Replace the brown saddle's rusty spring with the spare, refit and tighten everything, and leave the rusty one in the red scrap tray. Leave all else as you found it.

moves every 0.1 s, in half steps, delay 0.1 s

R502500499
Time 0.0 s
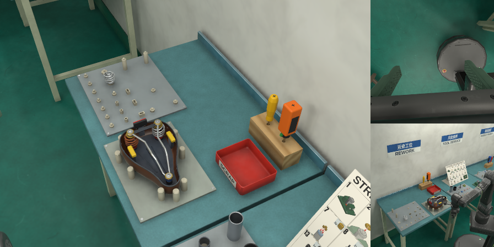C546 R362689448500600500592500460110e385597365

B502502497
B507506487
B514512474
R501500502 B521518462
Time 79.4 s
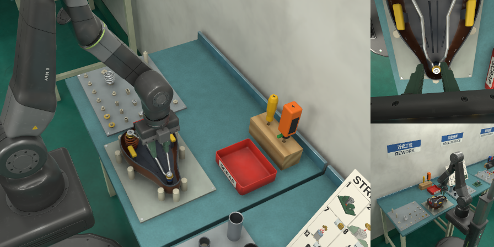C546 R486718432499600500587500549028e443577428

R528542465
R510536487499502497500
R503520499
R499506502498500499500
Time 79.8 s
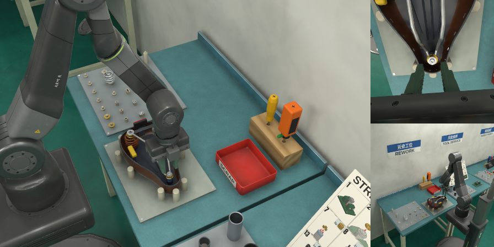C546 R492727426500600501589500546028e456583427

hold
R498500499
hold
hold
R497514501
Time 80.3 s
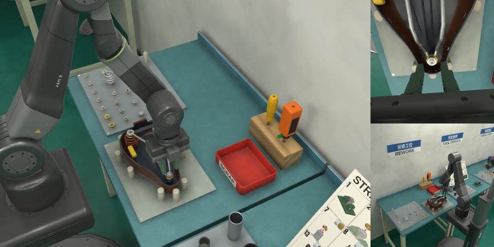C546 R492727426500600500589500546028e456583428

R496530500
R497534501
R497526501
R498514499
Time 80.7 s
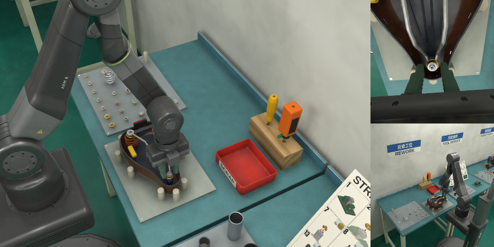C546 R491733426500600500589500546028e460586430

hold
hold
R497498501501500498481
hold
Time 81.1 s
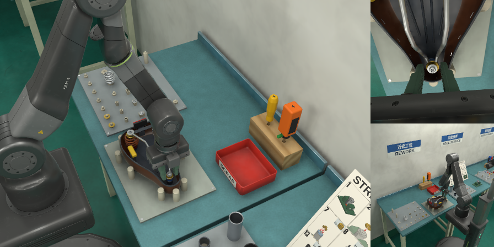C546 R491734426500600500589500546028e462588431

R498498499500500500500
hold
hold
hold
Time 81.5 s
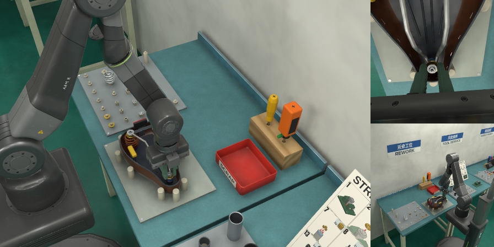C546 R491734426500600500589500546016e462587430

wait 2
R498488499500500500504
R497472501
R497448505
R492430514
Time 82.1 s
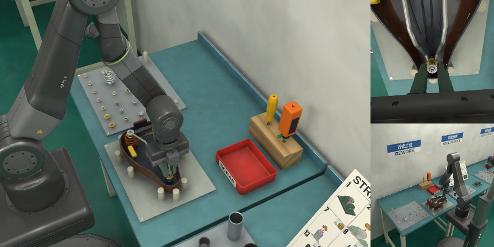C546 R491728427500600500589500546016e456583428

R480430542
R470442571
R463466590
R458488598
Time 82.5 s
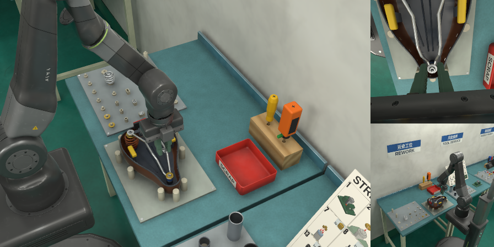C546 R487716437500600500589500546016e444577428

R456498602
R456500602
R459502601
R459502601
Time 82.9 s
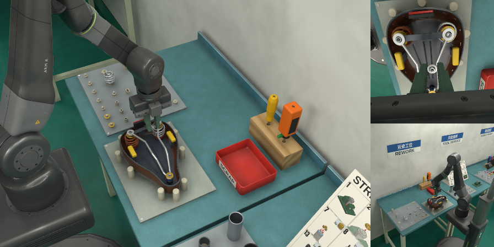C546 R478716459500600499589500546016e436577437

R458500603
R456500602
R457500600
R459500601
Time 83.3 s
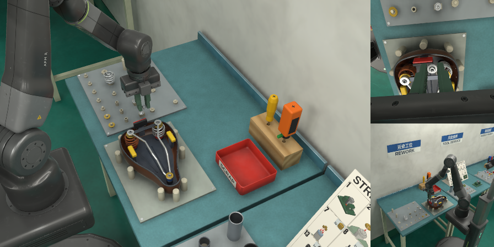C546 R469716482500600499589500546016e431579447

R459500601
R458500598
R458500598
R459500601
